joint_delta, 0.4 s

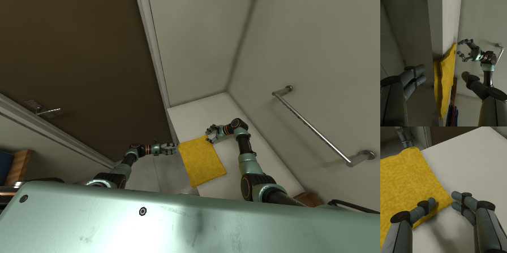R joints 18 -2 64 37 -76 -4, 541 -78 42, 13 61 -78, 99 -9 9, 30, tips 0 -24 145, 12 23 146, -12 23 147. L joints 11 12 40 96 -78 53, 447 139 13, 26 -93 -25, 6 -24 97, 70, tips 0 44 146, 12 -43 147, -12 -43 147. Torso joints 842. Base. Head 5 57. Camera 124 7 790, 54 5 -84, 9 -100 0

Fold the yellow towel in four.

R507489468482540493501t500500500i500500500m500500499 L513478470504511483501t500500500i500500500m500499500 B500500500
